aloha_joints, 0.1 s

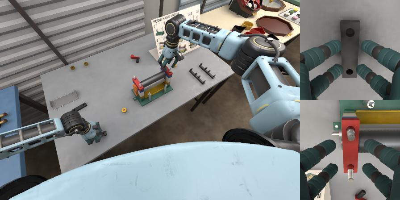R joints 80 34 -88 68 85 -83 -76, 576 -215 181, -1 2 -100, -35 94 2, 34, tips 18 -25 131, 19 25 131, -19 25 131, -19 -25 131. L joints 53 68 -99 122 -128 63 68, 304 249 26, 0 0 -100, 100 4 0, 23, tips 18 21 129, 19 -17 128, -19 -17 129, -19 17 129. Torso joints 843. Base. Camera 117 -13 674, 46 -10 -88, -21 -98 0
[0.926, 1.181, -1.729, 2.134, -2.238, 1.104, 1.179, 0.20, 0.018, 0.021, 0.129, 0.019, -0.017, 0.128, -0.019, -0.017, 0.129, -0.019, 0.017, 0.129, 1.394, 0.595, -1.535, 1.190, 1.477, -1.451, -1.333, 0.30, 0.018, -0.025, 0.131, 0.019, 0.025, 0.131, -0.019, 0.025, 0.131, -0.019, -0.025, 0.131, 0.843, 0.000, 0.000, 0.000]

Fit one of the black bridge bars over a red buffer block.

[0.904, 1.163, -1.737, 2.105, -2.264, 1.079, 1.187, 0.32, 0.018, 0.026, 0.131, 0.019, -0.026, 0.131, -0.019, -0.026, 0.131, -0.019, 0.026, 0.132, 1.394, 0.595, -1.535, 1.191, 1.477, -1.451, -1.332, 0.31, 0.018, -0.025, 0.131, 0.019, 0.026, 0.131, -0.019, 0.025, 0.131, -0.019, -0.025, 0.131, 0.844, 0.000, 0.000, 0.000]
